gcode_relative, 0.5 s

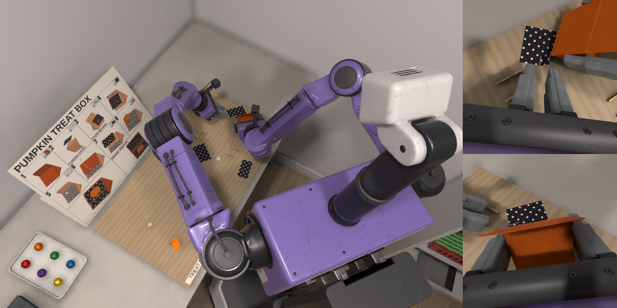R 545 -49 56, 81 -22 -55, -18 -98 12, 77. L 598 27 59, 0 -67 -74, -100 0 0, 18. Base. Camera -41 332 1074, 40 -24 -88, -37 -93 8

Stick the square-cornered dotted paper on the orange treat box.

T1 G91 G1 X5.3 Y-1.1 Z-2.6 A2.0 B-0.8 C-0.2 S70.9
